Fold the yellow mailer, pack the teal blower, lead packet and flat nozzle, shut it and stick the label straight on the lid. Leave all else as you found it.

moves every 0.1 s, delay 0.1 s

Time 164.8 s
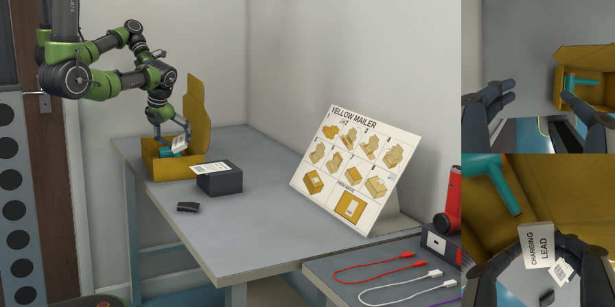C518 R457627661546588513588457480045t500469645i512531647m488531647e397562580 L432601740535594505529494405070t500544644i512457645m488457645e355562687

R484502519503537515500
R486501516503536516500
R488500513504536517500 L499499499
R488499510504536518500
R489499507505536518500
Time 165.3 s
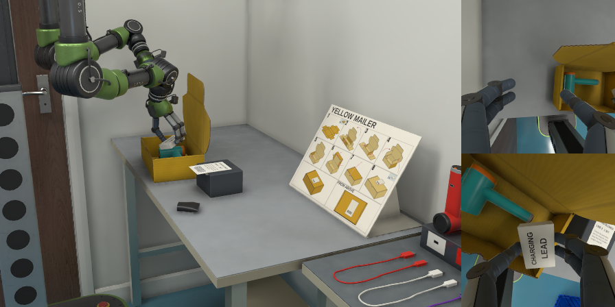C518 R451628668526596497572478434045t500469645i512531647m488531647e401562586 L432601740535594505529494405070t500544644i512457645m488457645e355562687

R489500506505535518500
R490504505505534518500
R491513505505530516500
R493525504504525513500
R495536502503516508500
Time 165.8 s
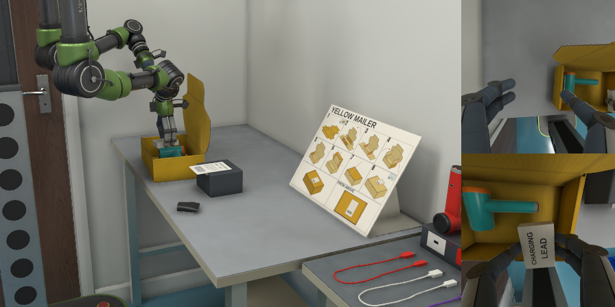C518 R446632670499600497536498407045t500469645i512531647m488531647e402562587 L432601740535594505529494405070t500544644i512457645m488457645e355562687

R497543500
R499546499
R500545499
R500538499500500500500
R499528499
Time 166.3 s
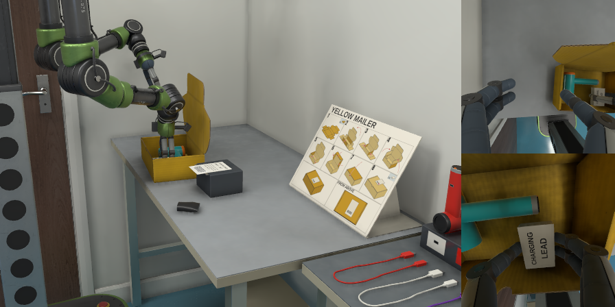C518 R445651671496600499530500405045t500469645i512531647m488531647e405562591 L432601740535594505529494405070t500544644i512457645m488457645e355562687

R499516499
hold
R499501499
hold
hold
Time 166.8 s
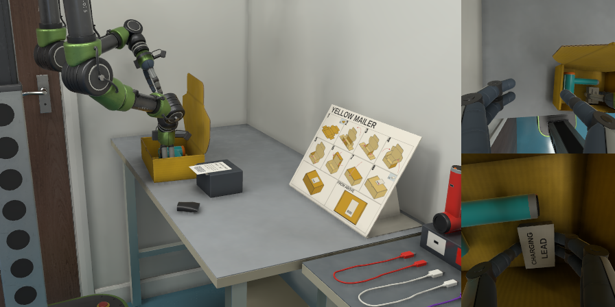C518 R445655671496600498530500405045t500468645i512530646m488531647e406562592 L432601740535594505529494405070t500544644i512457645m488457645e355562687

Rt500506499i500494499m500495499
Rt500502500i500498500m500498500
Rt500499500i500501500m500501500
Rt500498500i500502500m500502500
Rt500497500i500504500m500503500
Rt500496500i500505500m500504500
Rt500487500i500515500m500511500
Rt500485500i500517500m500511500
Rt500486499i500517500
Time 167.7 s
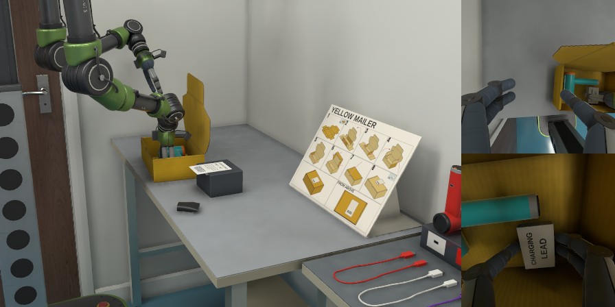C518 R445655671496600499530500405068t500456646i512541646m488541647e406562592 L432601740535594505529494405070t500544644i512457645m488457645e355562687

Rt500496500i500513500
Rt500502500
Ri500504500
R500498499i500501500
R499489499i500500501
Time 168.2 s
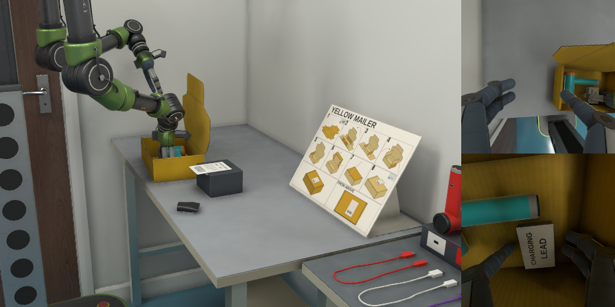C518 R445655671496600498530500405077t500453645i512551646m488544647e406562592 L432601740535594505529494405070t500544644i512457645m488457645e355562687

R499476499i500499500
R499460499i500497500
R499449499i500495500
R500442497i500495500
R501443491500501500500
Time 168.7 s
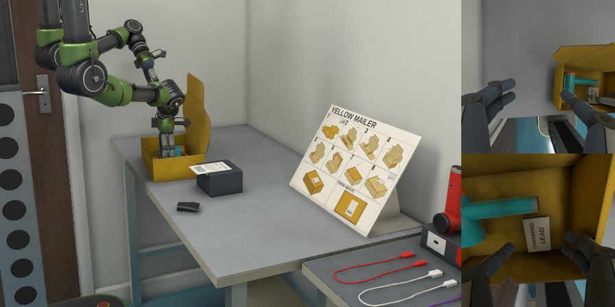C518 R445639670496600499530500405075t500453645i512547647m488544647e402562587 L432601740535594505529494405070t500544644i512457645m488457645e355562687

R507459476500504501500
R512478458499507502500
R516494445499509503500
R518501440499509503500
R518505439500509503500
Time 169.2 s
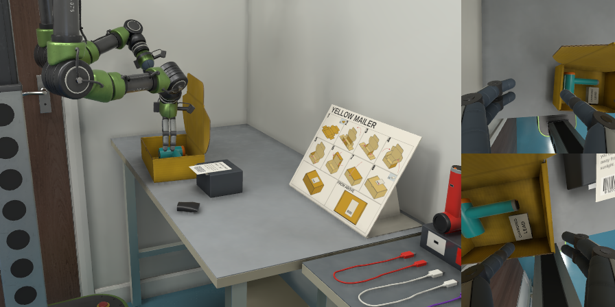C518 R450628654493600499521501402074t500453645i512545647m488544647e394562580 L432601740535594505529494405070t500544644i512457645m488457645e355562687

R517506439500509503500
R517507439499509503500
R518506439499509502500
R518506438499509502500
R518506438499510502500
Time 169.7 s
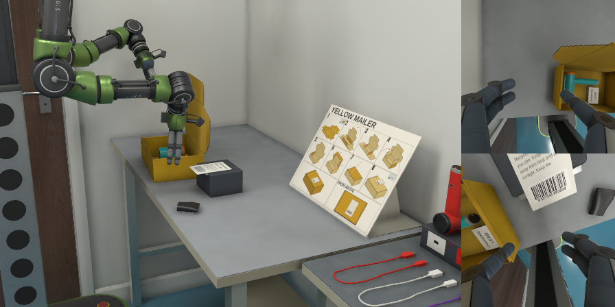C518 R458631628488599501507502400074t500453645i512545647m488544647e385560583 L432601740535594505529494405070t500544644i512457645m488457645e355562687

R518506439499510503500
R518507439498509503500
R519507439498509503500
R518510442498508502500
R514519454499507502500
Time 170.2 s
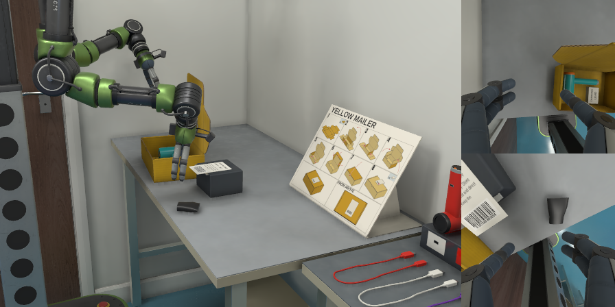C518 R466634603484599502493501400074t500453645i512545647m488544647e389561590 L432601740535594505529494405070t500544644i512457645m488457645e355562687

R509528469
R504525484
R501514494499501500500
hold
hold
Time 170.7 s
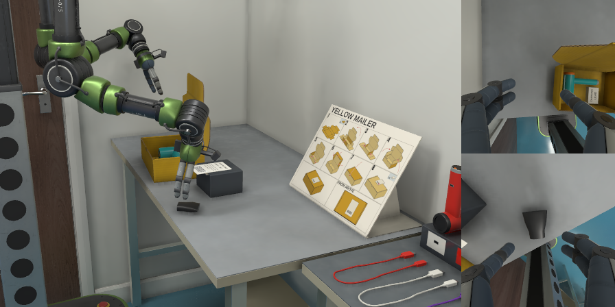C518 R468642595483599502489500401074t500453645i512545647m488544647e394562590 L432601740535594505529494405070t500544644i512457645m488457645e355562687

R499500500
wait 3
R499500500
hold
R499500500
hold
hold
R500510500t500505500i500495500m500495500
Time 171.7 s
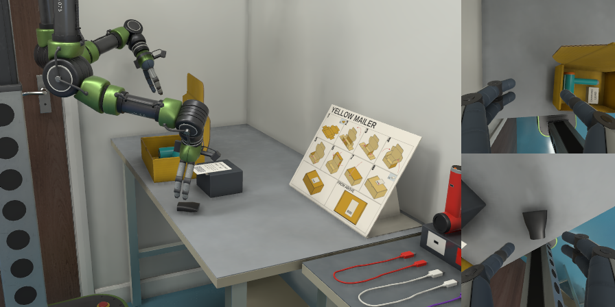C518 R468642595483599502489500401074t500453645i512545647m488544647e394562590 L432601740535594505529494405070t500544644i512457645m488457645e355562687

R500521501500499500500
R500529501t500505500i500495500m500495500
R500530501t500505500i500495500m500495500
R501525500t500505500i500495500m500495500
R500518500t500505500i500495500m500495500
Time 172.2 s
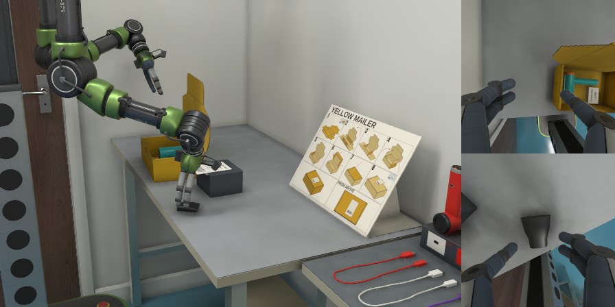C518 R469651595483598502490500401061t500460645i512539647m488538647e399562589 L432601740535594505529494405070t500544644i512457645m488457645e355562687

R499510500t500505500i500495500m500495500
R499504500t500505500i500495500m500495500
Rt500505500i500495500m500495500
Rt500505500i500495500m500495500
Rt500505500i500495500m500495500
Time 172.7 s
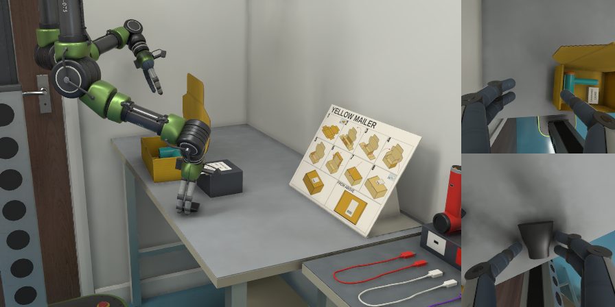C518 R469655595483599502490500401048t500467645i512534647m488531647e400562589 L432601740535594505529494405070t500544644i512457645m488457645e355562687

Rt500505500i500495500m500495500
Rt500505500i500495500m500495500
Rt500505500i500495500m500495500
Rt500500499i500495500m500499500
Rt500499500i500495500
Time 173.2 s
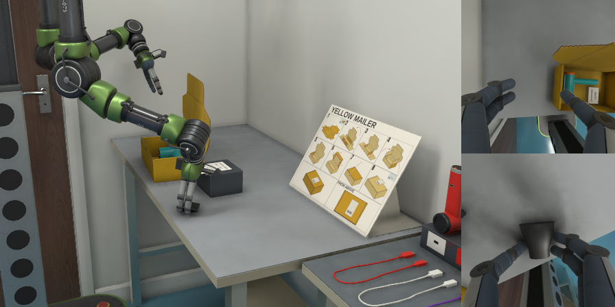C518 R469655595483599501490500401039t500473646i512531647m488526647e400562589 L432601740535594505529494405070t500544644i512457645m488457645e355562687

Ri500495500
hold
Ri500494500
R499499500
R499489500
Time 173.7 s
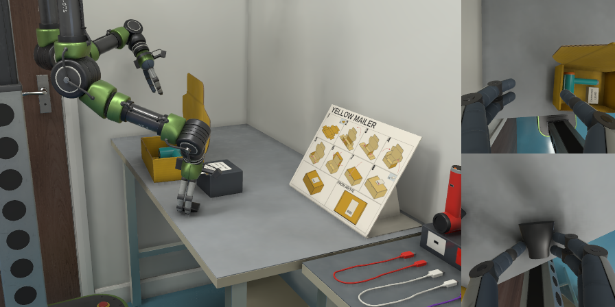C518 R469655595483599501490500401040t500471646i512530647m488526647e400562589 L432601740535594505529494405070t500544644i512457645m488457645e355562687

R499477500t500501499i500499499m500498499
R499467500t500506499i500497499m500495499
R498465500t500511497i500494498m500493498
R498475500t500512497i500491498m500491498
R499486499
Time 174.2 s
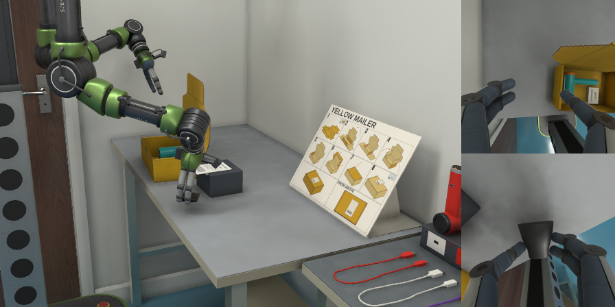C518 R469644596483599502490500401037t500473645i512529647m488525646e395562590 L432601740535594505529494405070t500544644i512457645m488457645e355562687

hold
Ri500491498
hold
hold
R499500500 Lt500505502i500496502m500496502
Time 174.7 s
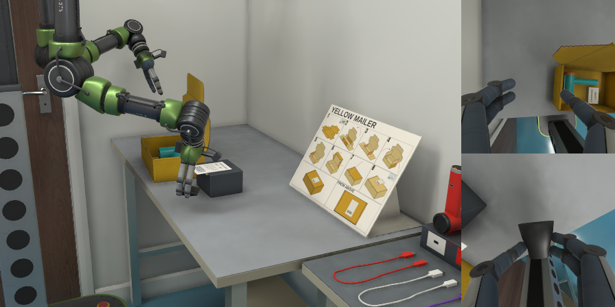C518 R469643595483599502490500401036t500473645i512528647m488525646e395562590 L432601740535594505529494405070t500544644i512457645m488457645e355562687

Lt500514503i500487503m500487503
Lt500521503i500476502m500476502
Lt500523500i500476500m500476500
Lt500515499i500485499m500485499
Lt500510499i500492499m500492499
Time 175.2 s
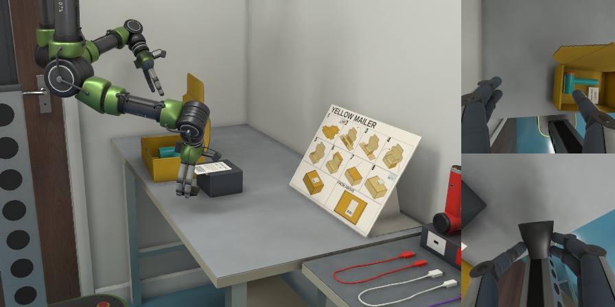C518 R469643596483599502490500401036t500473645i512528647m488525646e395562590 L432601740535594505529494405123t500570646i512430647m488430647e355562687

Lt500505499
hold
R499496500 Lt500496500i500504500m500504500
R498482504500499500500 Lt500488500i500512500m500512500
R495467511500498500500 Lt500488500i500511500
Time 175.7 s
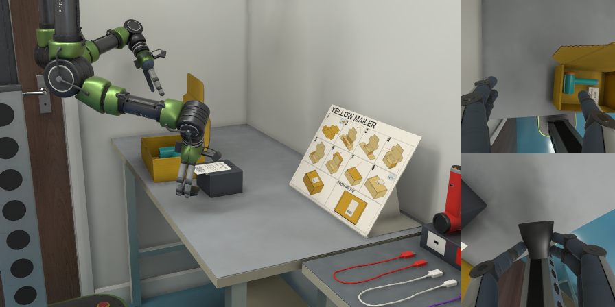C518 R468641596483599502490500400036t500473645i512528647m488525646e394562590 L432601740535594505529494405121t500570646i512432647m488432647e355562687

R489467528500496500500 Lt500490499i500510499m500510499
R483477544500495500500 Lt500490499i500510499m500510499
R479489556500493500500 Lt500489500i500511500m500511500
R478494561500492500500 Lt500488500i500512500m500512500
R477496562501492500500 Lt500488500i500512500m500513500
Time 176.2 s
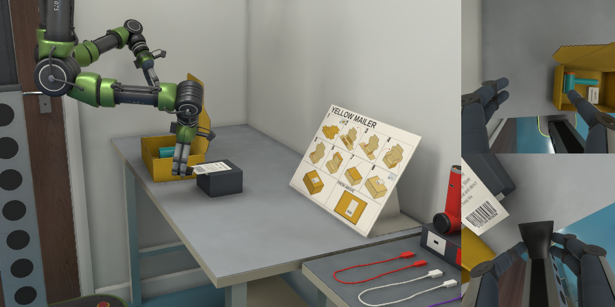C518 R462632614483599499498499400036t500473645i512528647m488525646e387561587 L432601740535594505529494405086t500552646i512449647m488449647e355562687

R477496562501492500500 Lt500488500i500512500m500512500
R477496561501493500500 Lt500488500i500512500m500512500
R477496561501492500500 Lt500488500i500512500m500512500
R477496562501492500500 Lt500488500i500512500m500512500
R477496562501492500500 Li500507500m500507500
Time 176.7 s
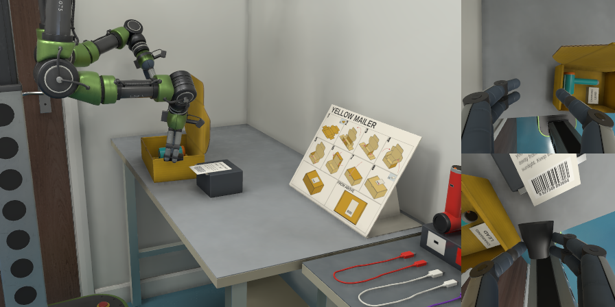C518 R453630640483599497510499401036t500473645i512528647m488525646e390561581 L432601740535594505529494405049t500534646i512467647m488467647e355562687

R477496562501493500500 Lt500494499i500505499m500505499
R477496562501493501500 Lt500497500i500503500m500503500
R478496562502492501500 Lt500495499i500504499m500504499
R478496562501492500500 Lt500488497i500509498m500509498
R478496562501492500500 Lt500498500i500501500m500501500
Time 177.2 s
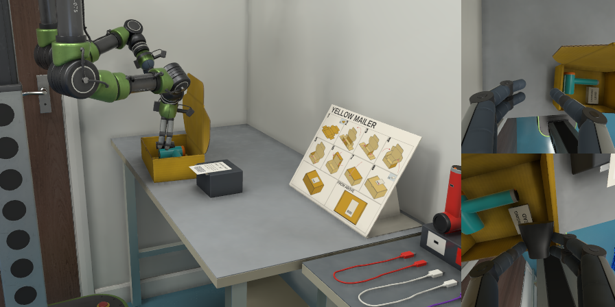C518 R444629666483598495522499402036t500473645i512528647m488525646e401562586 L432601740535594505529494405032t500524644i512475646m488475646e355562687

R478498560501493500500 Lt500493498i500506499m500506499
R482509550501494500500 Lt500505502i500498502m500498502
R486523536501496500500 Lm500498501
R492537520501497500500 Li500497501
R497544508 Li500499500
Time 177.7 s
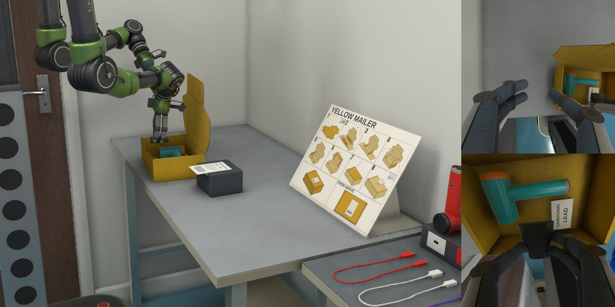C518 R436635686484599494530499405036t500473645i512528647m488525646e409562599 L432601740535594505529494405033t500525645i512475647m488475646e355562687

R499546501
R500545498
R500538499
R500529499
R500516499
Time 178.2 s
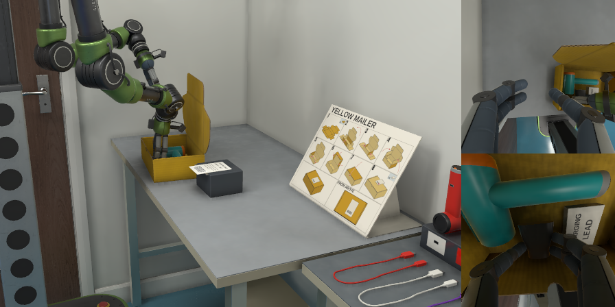C518 R437652687484599495531500405036t500473645i512528647m488525646e413560605 L432601740535594505529494405034t500526646i512475647m488475646e355562687

hold
hold
R499500499
hold
hold
hold
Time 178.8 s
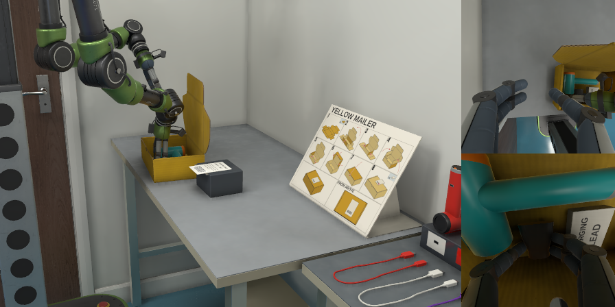C518 R436654687484599495530500405036t500473645i512528647m488525646e413560606 L432601740535594505529494405034t500526646i512475647m488475646e355562687

Rt500505499i500495499m500495499
Rt500499500i500499500m500499500
Rt500498500i500502500m500502500
Rt500498500i500503500m500503500
Rt500497500i500505500m500504500
Rt500495500i500506500m500507500
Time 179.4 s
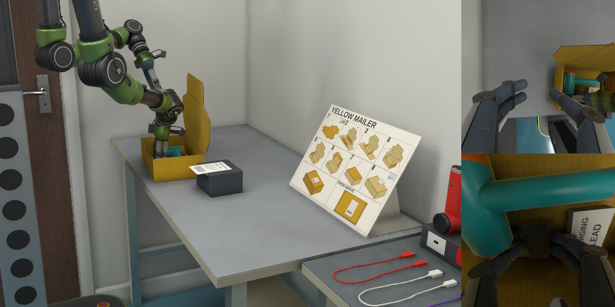C518 R436654687484599495530500405041t500470645i512529646m488527647e413560606 L432601740535594505529494405034t500526646i512475647m488475646e355562687

Rt500496500i500507500
Ri500507500
hold
Ri500504501
hold
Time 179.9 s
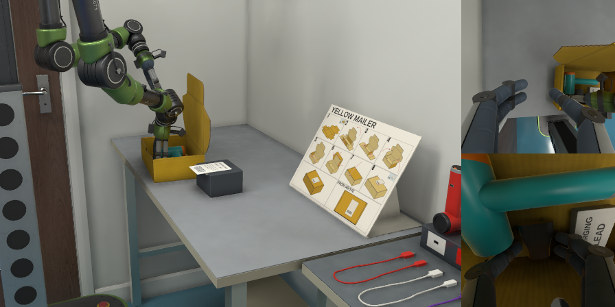C518 R436654687484599495530500405051t500466645i512536646m488533647e413560606 L432601740535594505529494405034t500526646i512475647m488475646e355562687

hold
R500494499
R500482498i500501500
R500466498i500498500
R500452498i500496500
R500443497
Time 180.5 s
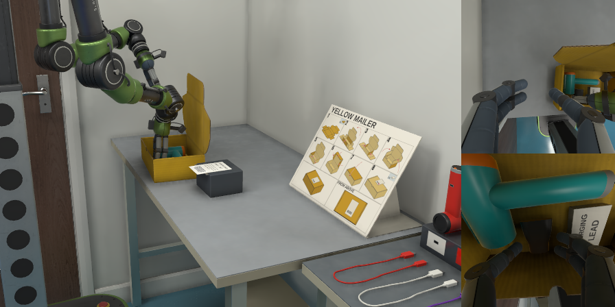C518 R437647687484599495530500405051t500466645i512536647m488533647e411561601 L432601740535594505529494405034t500526646i512475647m488475646e355562687

R501439494
R506446483
R512459467
R518472452
R522480443
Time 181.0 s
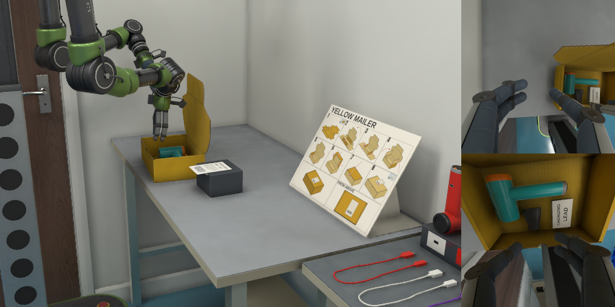C518 R439625680484599495530500405050t500466645i512534647m488533647e406562592 L432601740535594505529494405034t500526646i512475647m488475646e355562687

R523483440
R523484439
R523485440
R523485440
R523485440
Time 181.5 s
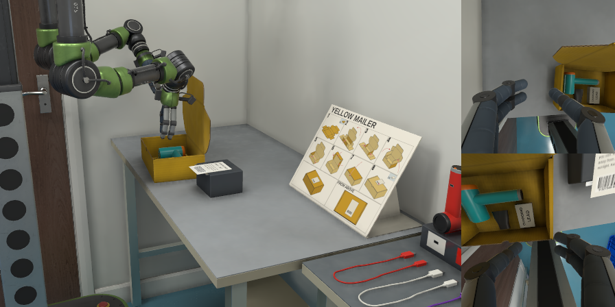C518 R449618655484599496530501405050t500466645i512534647m488533647e397562584 L432601740535594505529494405034t500526646i512475647m488475646e355562687

R524485440499500500500
R519488450
R512493469
hold
hold
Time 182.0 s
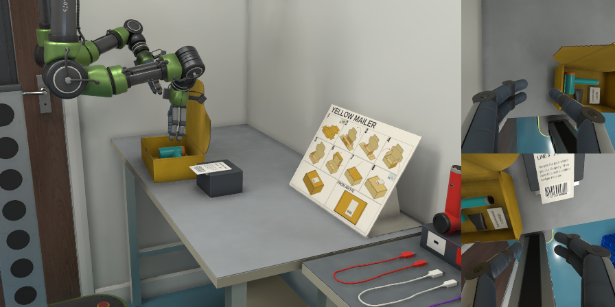C518 R457613635484599496530501405050t500466645i512534647m488533647e393562584 L432601740535594505529494405034t500526646i512475647m488475646e355562687

hold
hold
hold
R501500500 L500499499 B499501499
R502499500 L501499499 B498502499
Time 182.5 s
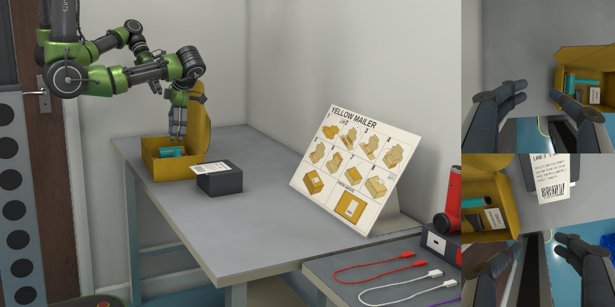C518 R457613635484599495530500405050t500466645i512534647m488533647e393562584 L432601740535594505529494405034t500526646i512475647m488475646e355562687

R504499500 L502499499 B496503498
R505499500500499500500 L503500500500499500500 B495504497
R507500500 L504500500 B494505496
R509499501 L505500500 B494506496
R511499501500499500500 L506499499500499500500 B492506495
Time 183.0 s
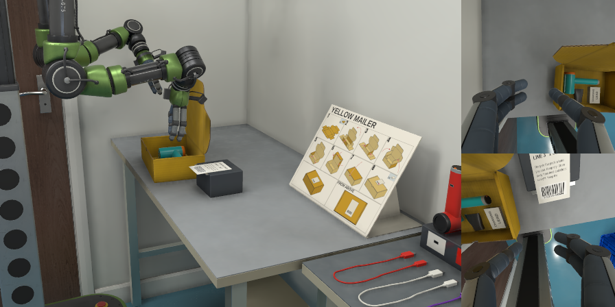C518 R457613634484599495530500405050t500466645i512534647m488533647e392562586 L432601740535594505529494405034t500526646i512475647m488475646e353562689

R512500501500498500500 L507499499 B491507494
R513500500 L508499499500498500500 B490508494
R514499500500498500500 L508499499 B490509494
R515499501 L509499500500498499500 B489509493
R516499502500498500500 L510499500500498499500 B489510492
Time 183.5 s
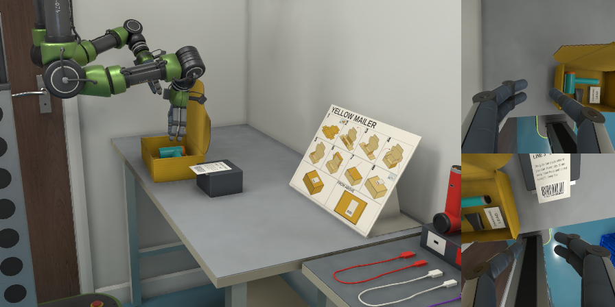C518 R457613634483598495530500405050t500466645i512534647m488533647e391562589 L432601740534594505529494404034t500526646i512475647m488475646e349562692

R517500501 L511500499 B488511492
R519499501500498499500 L511500499500498500500 B487511492
R519499501500498499500 L511500499500498500500 B487511492
R519499501500498500500 L511499499500498500500 B487511492
R519500501500498500500 L511499499500498500500 B487511491
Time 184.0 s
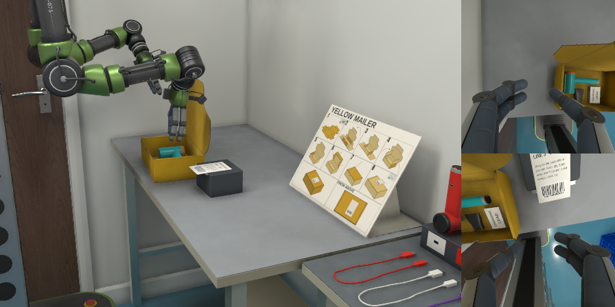C518 R457613634484599495530500405050t500466645i512534647m488533647e389562593 L432601740535594505529494404034t500526646i512475647m488475646e344562696

R519500502500498500500 L511499500500498500500 B486511491
R519499502500498500500 L512499499500498500500 B487512491
R519499501500498500500 L512499499500498500500 B487512492
R519499502500498499500 L511499500500498500500 B487511492
R518500502500498499500 L510500500500498499500 B487510492
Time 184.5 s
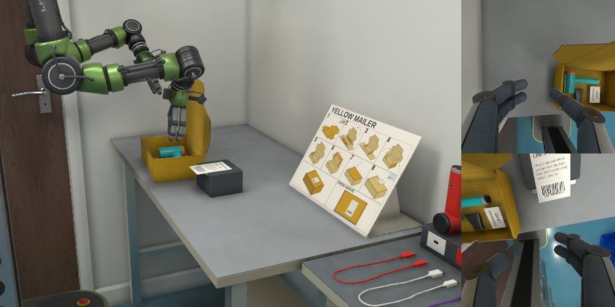C518 R456613635483598495530500405050t500466645i512534647m488533647e388561597 L432601740534594504529494404034t500526646i512475647m488475646e340562701

R516500501500498500500 L510499499500498499500 B488510492
R516499500500498500500 L509499498500498500500 B489509493
R515499500500498500500 L510499499500498500500 B490509494
R515499501 L509499500 B491508494
R513499501500499500500 L508499500500499500500 B491508494
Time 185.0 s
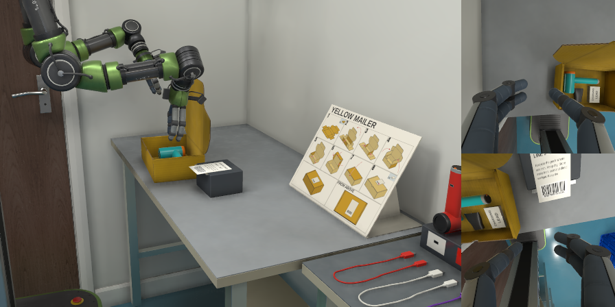C518 R457613635483598495530500405050t500466645i512534647m488533647e387559600 L432601740535594504529494405034t500526646i512475647m488475646e337562705

R512499501500499500500 L506500499500499500500 B492507495
R509499500 L505500499 B493506496
R508499500500499499500 L504499499500499499500 B494505496
R507500500 L504499499 B495504497
R505500499500499500500 L503499499500499500500 B497503498
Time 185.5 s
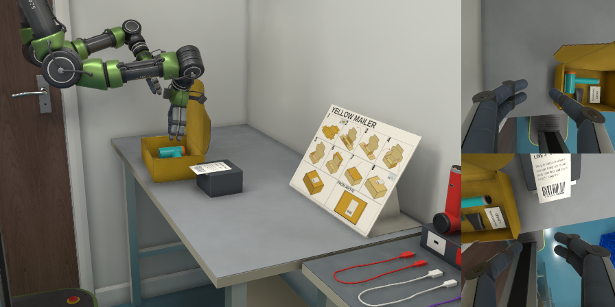C518 R457613635484599495530500405050t500466645i512534647m488533647e387558602 L432601740535594504529494404034t500526646i512475647m488475646e335562707

R503500499 L502499499 B498502498
R502499499
hold
hold
hold
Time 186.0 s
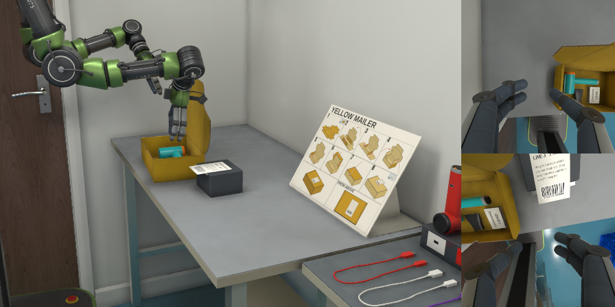C518 R457613634483598495530500405050t500466645i512534647m488533647e387558602 L432601740535594504529494405034t500526646i512475647m488475646e336562708

R499499499501499499500i500499500m500499500 L499499499501501499500
R504497500506491492500t500505500i500494500m500495500 L501501499505508492500
R508496499512483485500 L504504499511516485500
R512494499516477479500t500505500i500494500m500495500 L505505499514522480500
R513494499518475477500t500502500i500499499m500499500 L506505499516524478500
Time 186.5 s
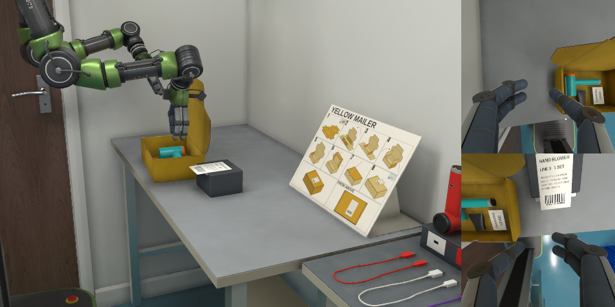C518 R460612635497600504545505411041t500471645i512528647m488529647e384559601 L434602740548588507514500401034t500526646i512475647m488475646e333562706

R513494499518474477500t500504499i500496499m500497499 L506506499516525478500
R514495499518474477500t500503500i500498500m500497500 L507507499515526478500
R514495499518474477500t500503500i500497500m500497500 L508507500514527479500
R515495499518474477500t500506499i500494499m500495499 L509507501512529481500
R515495499518474477500t500501500i500499500m500499500 L511507501510531483500
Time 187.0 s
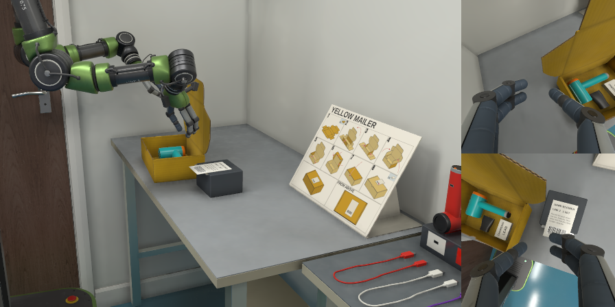C518 R467610635523591534577505436032t500475645i512524646m488525646e381560598 L438604740574567500479522405034t500526646i512475647m488475646e331562705

R515495499518474476500t500498500i500501500 L512507501508533487500
R515496499518474476500t500497501 L513507502505535491500
R515496499518474476500 L515507502503536495500
R516496500518474477500 L522507503501534498500
R519497502517475477500 L529508503500529499500
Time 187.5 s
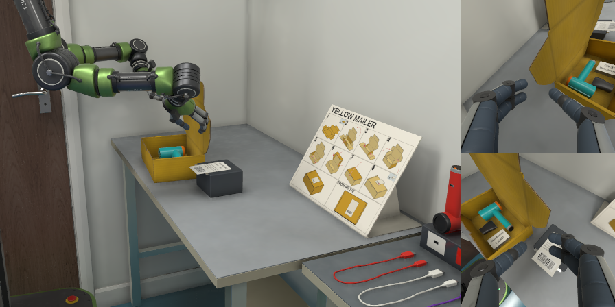C518 R474608635532567567594487469034t500474645i512525646m488524646e387558595 L444608740574558465440534427034t500526646i512475647m488475646e347558718

R524501509515479481500 L530509497498519499500
R527505517511483485500 L525512490495509499500
R520510523507490491500 L517515483492503498500
R508513526 L510515480491500497500
R497516527 L504511485493500498500
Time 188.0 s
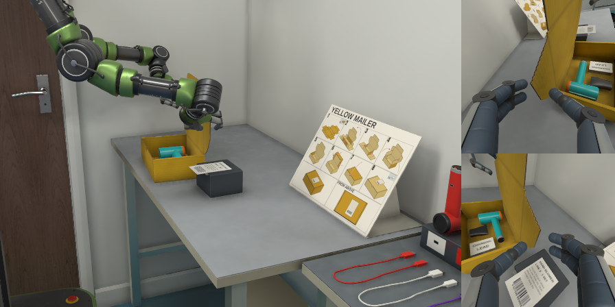C518 R483610643526549583595472487034t500474645i512525646m488524646e402552595 L455613735568552449429530436034t500526646i512475647m488475646e362551727

R492516525
R493512517
hold
hold
hold
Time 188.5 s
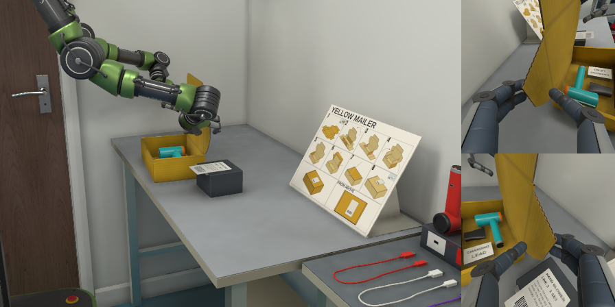C518 R482615650527549583595471487034t500474645i512525646m488524646e402552598 L455615733569550447429529435034t500526646i512475647m488475646e363550728

R499499500
L499499499
hold
R498498500
R498498500 L498499499
